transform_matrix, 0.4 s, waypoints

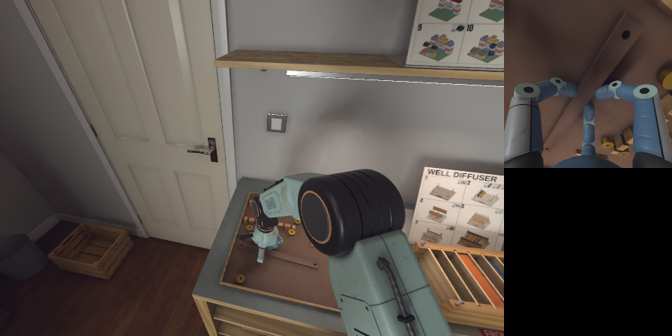R 474 278 865, 1 0 -100, 100 -6 1, 27, tips 0 -25 132, 16 11 130, -16 11 130. Base. Camera 55 229 1573, 78 18 -60, 22 -98 0
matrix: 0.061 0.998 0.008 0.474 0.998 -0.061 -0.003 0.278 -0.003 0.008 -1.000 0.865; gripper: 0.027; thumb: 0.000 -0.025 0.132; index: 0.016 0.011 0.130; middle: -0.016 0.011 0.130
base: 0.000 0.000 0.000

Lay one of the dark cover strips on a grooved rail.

matrix: 0.061 0.998 0.009 0.475 0.998 -0.061 -0.003 0.278 -0.002 0.009 -1.000 0.895; gripper: 0.009; thumb: 0.000 -0.016 0.128; index: 0.010 0.005 0.126; middle: -0.010 0.005 0.126
